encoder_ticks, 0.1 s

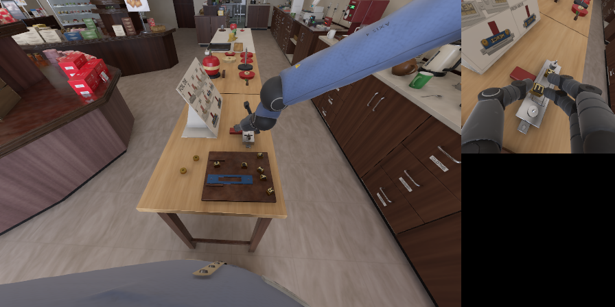R joints 119 14 -123 124 -43 -39 -118, 746 123 908, 69 34 -65, 58 -79 20, 22, tips 0 -20 176, 15 26 178, -15 21 176. Torso joints 555. Camera 132 19 1370, 65 19 -74, 28 -96 0
3407,2202,644,3464,1556,1606,702,22,0,-20,176,15,26,178,-15,21,176,555

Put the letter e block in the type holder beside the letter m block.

3395,2198,642,3406,1555,1620,718,7,0,-15,175,15,27,178,-15,13,173,554
